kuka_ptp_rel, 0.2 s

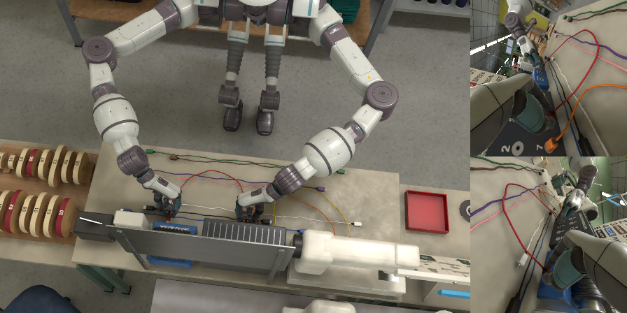R joints 128 50 -97 82 119 -38 -80, 940 -221 53, 57 4 -82, 4 100 8, 2, tips 20 43 153, 24 74 155, 9 55 78. L joints 128 39 -95 85 104 -33 -59, 937 64 59, 57 -7 -82, -4 99 -11, 2, tips 20 -42 153, 24 -73 155, 9 -56 78. Torso joints 278. Base. Camera 1466 73 1757, -42 -4 -91, -13 99 1

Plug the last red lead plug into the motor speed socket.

R: PTP_REL {A1 -1.15, A2 -0.06, A3 1.53, A4 -1.11, A5 2.09, A6 -1.01, A7 -2.01}
R: GRIP(0.2)
L: PTP_REL {A1 1.88, A2 -0.50, A3 -2.67, A4 0.96, A5 -4.72, A6 1.49, A7 5.97}
L: GRIP(0.0)
